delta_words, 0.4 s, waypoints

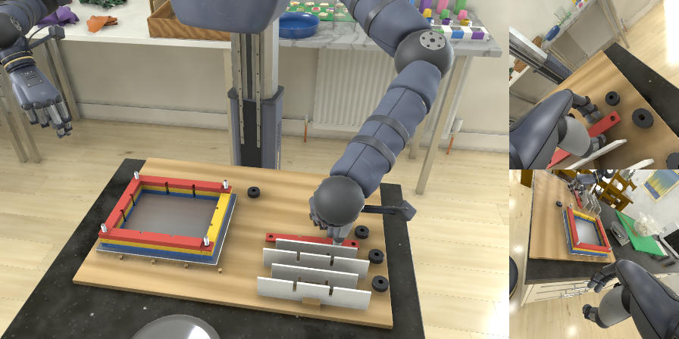R -442 490 775, 0 100 0, 68 -1 -73, 28, tips 14 25 124, 24 68 126, 7 68 125, -10 40 66, -22 39 59. L 147 608 543, 0 100 -1, -16 -1 -99, 27, tips 15 -26 124, 24 -68 125, 6 -68 125, -10 -40 66, -22 -39 60. Base. Camera 635, -1 62 78, 100 2 0

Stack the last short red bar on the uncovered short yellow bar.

R right 0 open 1t500499500i500500500m500500500r500500500l500500500 L right 0 close 13t500493500i500508500m500508500l500500500 B500500500
